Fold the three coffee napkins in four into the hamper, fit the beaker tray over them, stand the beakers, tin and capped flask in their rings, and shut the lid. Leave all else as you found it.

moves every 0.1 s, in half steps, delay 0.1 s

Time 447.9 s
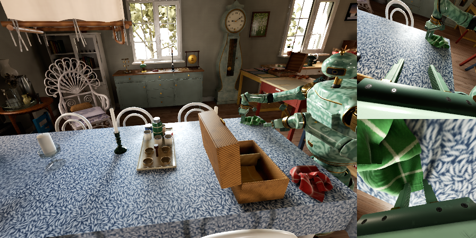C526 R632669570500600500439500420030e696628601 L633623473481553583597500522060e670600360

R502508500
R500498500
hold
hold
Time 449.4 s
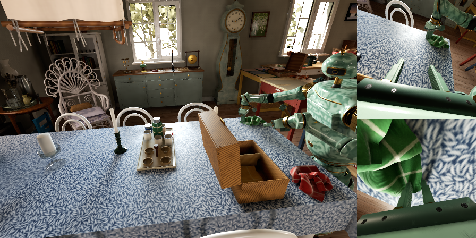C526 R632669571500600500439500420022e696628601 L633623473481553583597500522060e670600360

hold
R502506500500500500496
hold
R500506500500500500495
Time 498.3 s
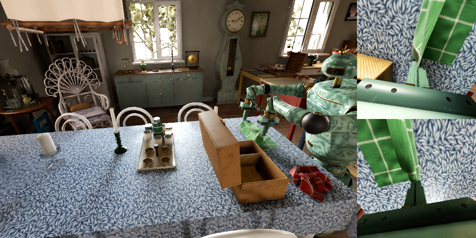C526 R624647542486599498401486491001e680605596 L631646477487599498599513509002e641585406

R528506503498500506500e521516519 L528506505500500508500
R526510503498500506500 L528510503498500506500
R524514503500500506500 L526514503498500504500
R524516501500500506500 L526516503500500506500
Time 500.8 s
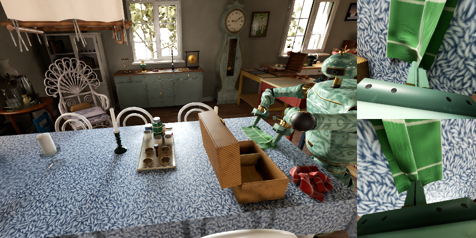C526 R645663544469595497405469492001e699618607 L653664480469595498595531509002e638591420

R512512499 L510512498
R512512499500500502500 L510512500500500504500
R510510500500500502500 L510512500500500504500
R508506500
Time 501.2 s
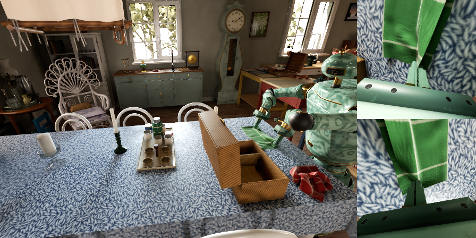C526 R647666544467594498406467491001e701620608 L655667480466594497594534509002e638592423

hold
hold
hold
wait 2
R502500500498500502521 L502500500500500500520
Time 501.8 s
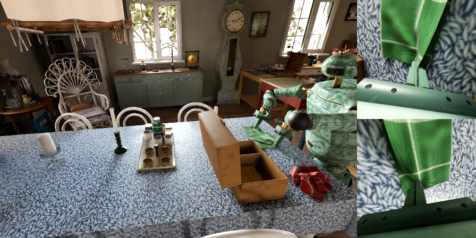C526 R648667544467594498406466491001e702620608 L656667480466594497594534508002e638592423

L504500500
R502498500
R502496500500500500504 L504500500500500500504
R510496500500500498500 L510498502500500498500
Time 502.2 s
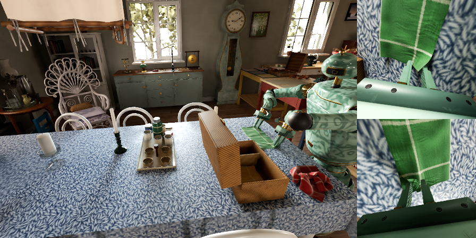C526 R648667544466594497406466492026e702620608 L656667480466594497594534509026e638592424

R518498501500500496500 L516496501500500496500
R520498503502500494500 L516496501500500494500
R520496503502500494500 L516496501502500494500
R522496501500500494500 L518496501502500494500
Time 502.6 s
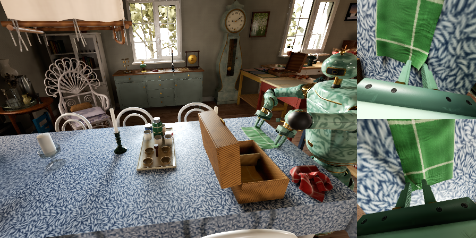C526 R652666544469595497405469491026e703619609 L659667480470595497595531509026e638591425

R522496501500500494500 L518496501500500492500
R518490501502500492500 L514490501500500492500
R512482501502500490500 L512482501502500492500
R512478501502500490500 L512478499502500492500
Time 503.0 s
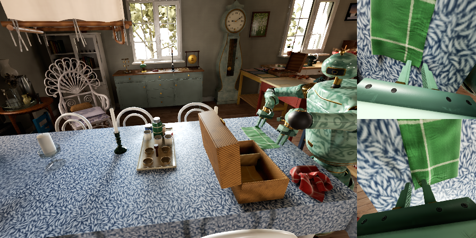C526 R656665544474596498404474491026e703617610 L662665481474597497596526509026e638591424

R512478501502500490500 L512478499502500490500
R512478501502500490500 L510478502502500490500
R510476500502500490500 L508478500500500490500
R500470502501500488500 L502472498501500488500
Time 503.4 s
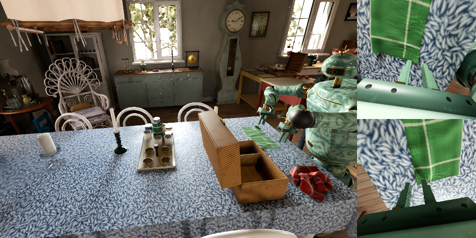C526 R658659545482598498402482491026e701612610 L665660481482598498598518509026e638587422

R490464504501500486500 L496464496501500486500e502492466
R484462505501500486500 L490462494501500486500
R484462505501500484500 L490462494501500484500
R486460505501500484500 L490460494501500484500
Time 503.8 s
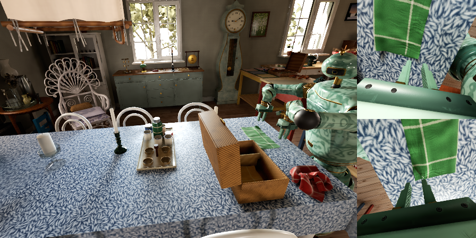C526 R656653546491600499401491491026e697608609 L663653480491600499599509509026e639586416

R486462503501500486500 L490464494501500486500
R492476500502500492500 L494478496
hold
hold
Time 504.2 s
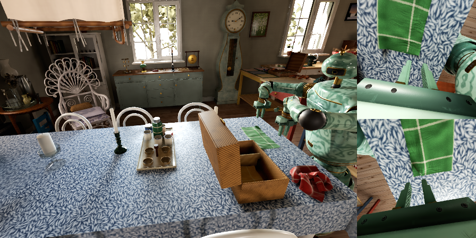C526 R654646546500600500400499491026e692602607 L661647479500600500600500509026e640583411

hold
R492510496500508502474 L493486478504498500508
R484520493500516506500 L484472459510496500500
R481522489500518508500 L482466449514496501500
R482522491500518508500 L482466449514496501500
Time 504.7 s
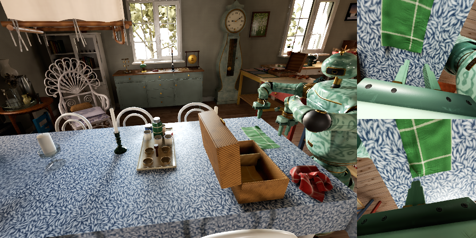C526 R652649545498600500400498497000e692603606 L660644475500600503599500511034e642583403

R482522491500518508500 L482466451512496501500
R482522491502518508500 L482468451512498501500
R482522491500518508500 L482468451512498501500
R482522491500518508500 L482466449512496501500
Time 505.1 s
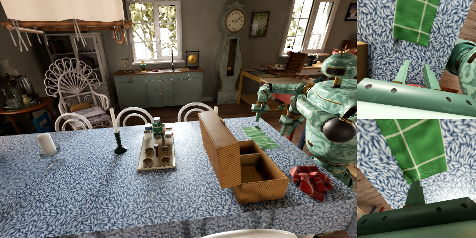C526 R647654543492600502401491512000e689607603 L655636463498599515599500513034e652584380

R482522491500518508500 L482466451512496501500
R484520491500518506500 L484468451512496501500
R492520494500514504500 L494476446510496502500
R500518498500510504500 L503484442510496504500
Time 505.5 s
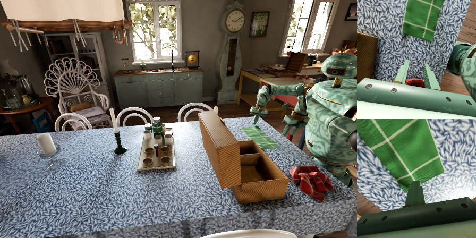C526 R643659542488599503404487524000e687609602 L651630454497597524599499516034e661585369

R504518500500506504500 L509486440512496503500
R504518500500506504500 L511488439512496501500
R504518502500508502500e504518498 L509488440512496501500
R504518502502508502500 L509488440510498502500
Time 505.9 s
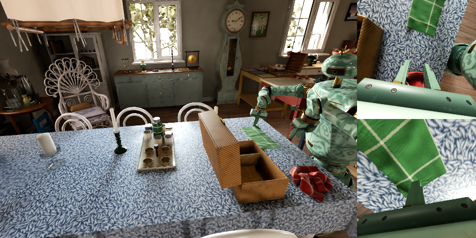C526 R643663541485599504406485530000e688611601 L652627441494594532598500519034e678589355

R504518502502506502500 L509486440510498504500
R504516502500506502500 L507488444510496504500
R508510506500504502500 L506492466
R514504507 L504498490502500498500
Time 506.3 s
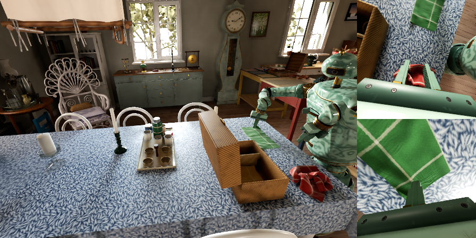C526 R644667542484599506408483535000e689615601 L654624427491591541598500521034e699593347

R516502509 L500500500
R517500511 L500500500500500500500
R517500511
R516500509
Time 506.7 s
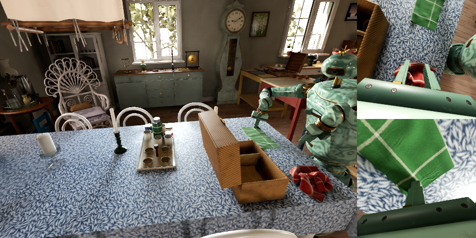C526 R647668544484599506408483535000e691615603 L654624426492591541598499521034e699593347

R517500511
R516500509
R516500509
R516500509
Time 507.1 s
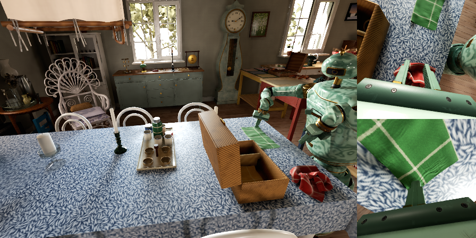C526 R651668546484598506408483535000e695614606 L654624427492591541598500521034e699593347

R517500511
R517500511
R516500509
R516500509
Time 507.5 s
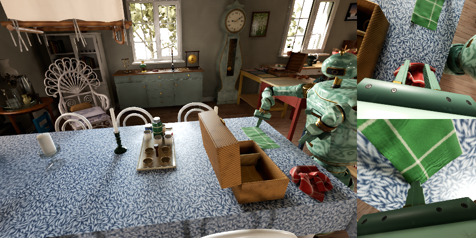C526 R654668548484599506408483535000e698614608 L654624427492591541598500521034e699593347

R516500509
R514500509
R512500509
R512500507
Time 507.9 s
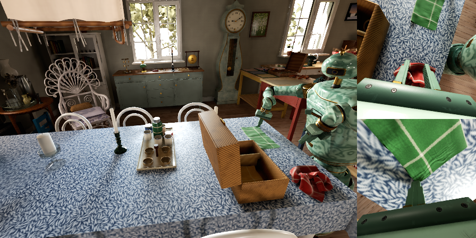C526 R657668550484599506408483535000e701613610 L654624427492591541598500521034e699593347

R514498507
R514496509500502500520
R508486508498514496500
R500476504496526490500
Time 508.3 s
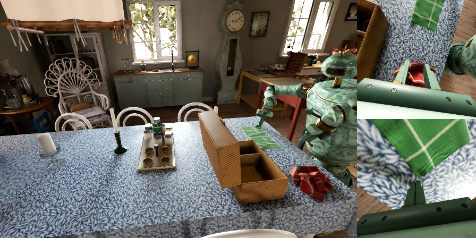C526 R660668552484599506408483536020e704612612 L654624427492591541598500521034e699593347

R496470504495532488500
R494470504496532490520
R490474498494532494500
R486480495496532496500
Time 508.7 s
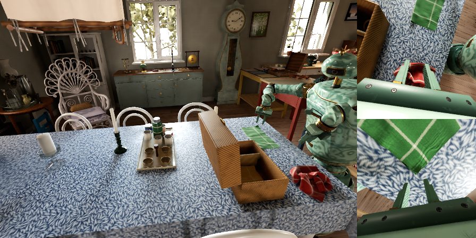C526 R659662553493600505418491557040e701607611 L654624427492591541598500521034e699593347

R482484493496532496500
R482482491496532496500
R482482491496532498500
R482482491496532498500
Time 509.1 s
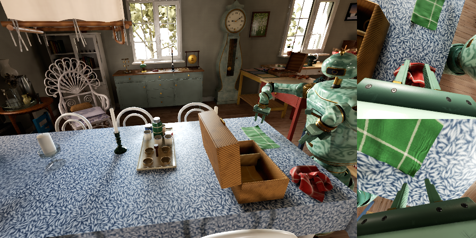C526 R656658551496600503432495573040e698605610 L654624427492591541598500521034e699593347

R482482491496532498500
R484484491496530496500
R482484493494530498500
R482482493494532498500
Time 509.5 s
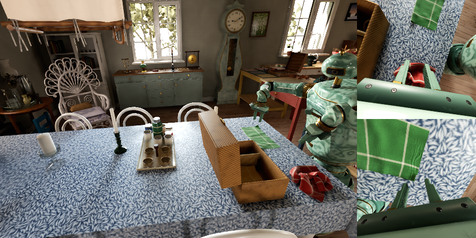C526 R651654549499600500454499589040e694602608 L654624427492591541598500521034e699593347

R482482491496532498500
R482482491496532498500
R482482491496532498500
R484484493496528498500
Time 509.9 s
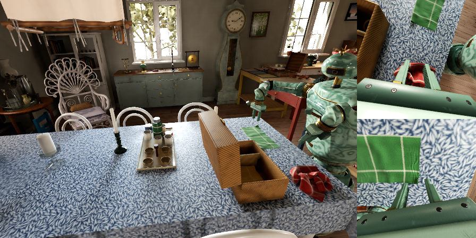C526 R647651548500600497474502596040e692599606 L654624426492591541598500521034e699593347

R490490496498518498500
R496496498
hold
hold
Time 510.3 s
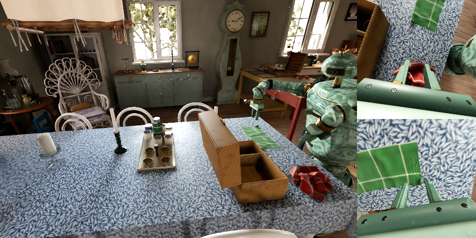C526 R645649547501600496488504599040e690597605 L654624427492591541598500521034e699593347

R490524496500504500500
R478548495500508502500
R474560493498510502500
R476556493498508502500
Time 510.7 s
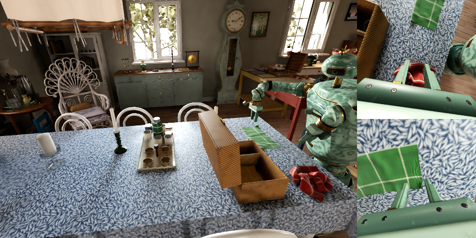C526 R642656546500600496492504600040e688602603 L654624426492591541598500521034e699593347

R486534495500504500500
R496512498
hold
hold
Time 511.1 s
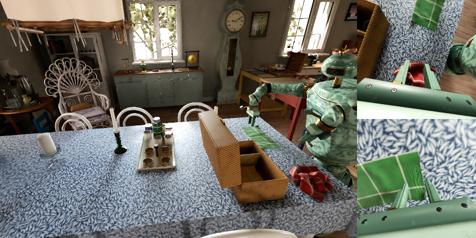C526 R639662545500600495494505600040e687605602 L654624426492591541598500521034e699593347

R500500500
R500504500
R500508500500502500500
R500510500
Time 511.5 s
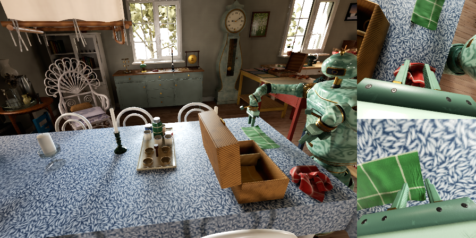C526 R639662545500600495494505600040e687605602 L654624427492591541598500521034e699593347

R500510500
R502510500
R502510500
R502510500
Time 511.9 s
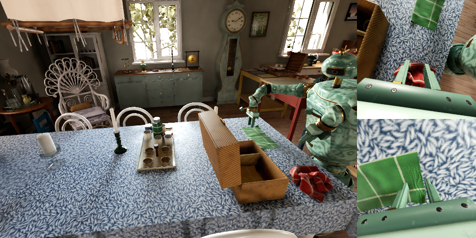C526 R639665545500600495495505600040e687606602 L654624427492591541598500521034e699593347

R500510500
R500510500
R500508500
R502508500
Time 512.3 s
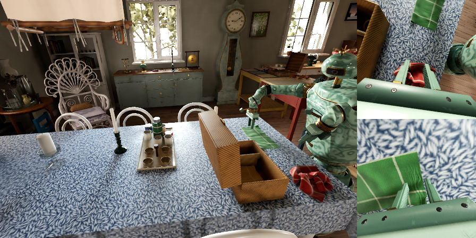C526 R639668545500600496495504600040e687608601 L654624427492591541598500521034e699593347

R502508500
R500508500
R500508500
R500508500
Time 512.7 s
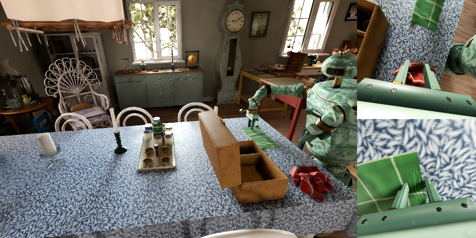C526 R639669545500600495495505600040e687609601 L654624427492591541598500521034e699593347

R500500500
hold
hold
hold
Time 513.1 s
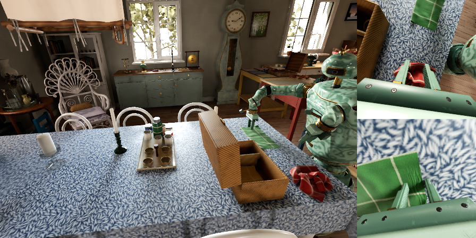C526 R639669545500600496495504600040e687609601 L654624427492591541598500521034e699593347

hold
hold
R502500500500500502494
R502502500
hold
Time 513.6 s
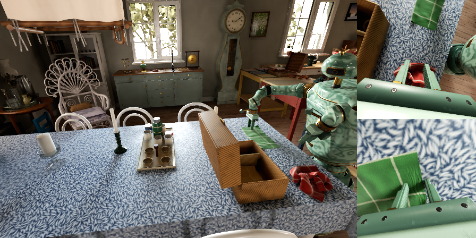C526 R639669545499600496495504600040e687609601 L654624426492591541598500521034e699593347

R502504500
hold
hold
R502506500498502498494
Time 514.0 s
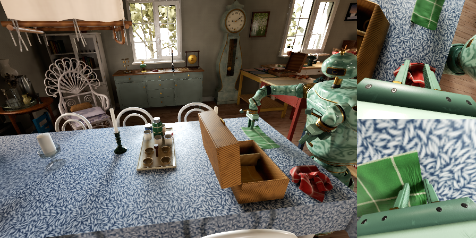C526 R639669545499600496495504600034e687609601 L654624426492591541598500521034e699593347

hold
R502504500500500500500
hold
R502504500500500500494
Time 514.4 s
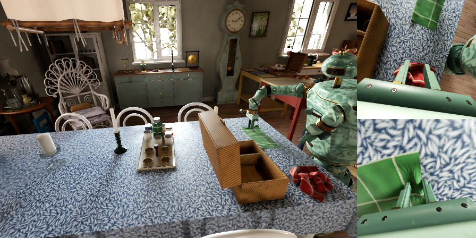C526 R639669545499600496496504600028e687609601 L654624426492591541598500521034e699593347

hold
R500506500
hold
R500504500500500500494
hold
